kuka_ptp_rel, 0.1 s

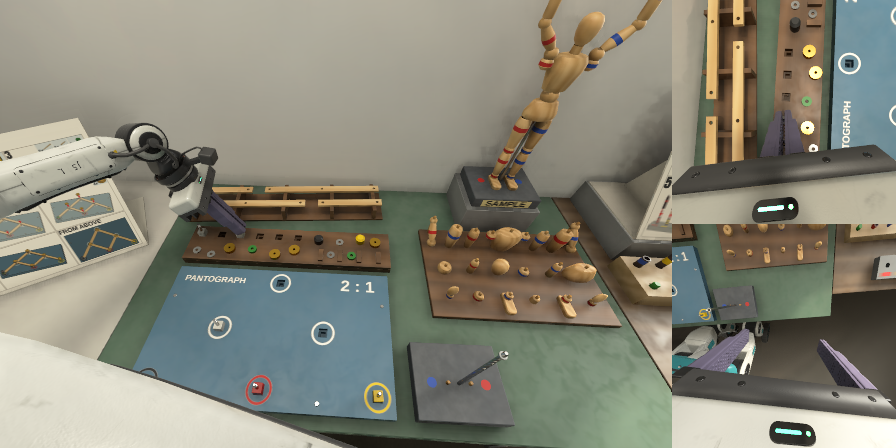R joints 101 85 -70 132 -67 112 -128, 280 -342 300, 0 0 -100, 0 -100 0, 128. L joints 52 68 -63 88 -86 66 -53, 487 360 54, 15 -34 -93, -91 -40 0, 5. Torso joints 340. Base. Head 16 50. Camera 144 21 565, 62 18 -76, 28 -96 0

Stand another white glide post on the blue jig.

L: PTP_REL {A1 0.59, A2 0.37, A3 0.33, A4 0.46, A5 0.23, A6 0.87, A7 0.33}
L: GRIP(0.0)
